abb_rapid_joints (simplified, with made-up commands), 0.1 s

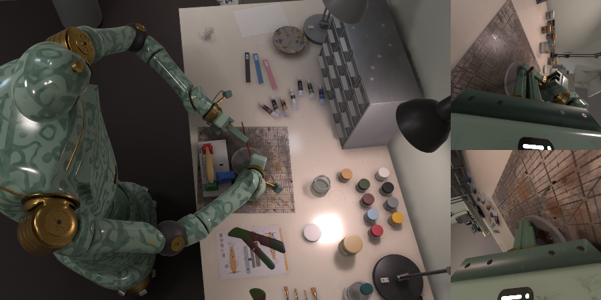R joints 58 2 -58 49 86 -50 -123, 612 79 17, 27 69 -67, -24 -62 -74, 0. L joints 40 46 -62 104 13 -29 123, 559 139 63, 75 -48 -44, 12 -56 82, 4. Torso joints 286. Base. Camera 422 -522 1354, 5 43 -90, 100 -6 3
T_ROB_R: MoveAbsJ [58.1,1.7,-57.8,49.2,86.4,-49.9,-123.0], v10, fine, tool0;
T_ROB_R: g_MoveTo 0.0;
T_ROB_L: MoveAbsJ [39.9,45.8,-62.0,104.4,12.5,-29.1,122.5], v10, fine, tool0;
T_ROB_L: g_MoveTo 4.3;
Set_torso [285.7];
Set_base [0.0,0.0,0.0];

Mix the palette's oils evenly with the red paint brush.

T_ROB_R: MoveAbsJ [58.2,0.9,-57.9,47.3,86.5,-50.0,-123.9], v80, fine, tool0;
T_ROB_L: MoveAbsJ [38.3,48.4,-62.1,107.4,10.1,-29.8,125.3], v150, fine, tool0;
T_ROB_L: g_MoveTo 0.0;
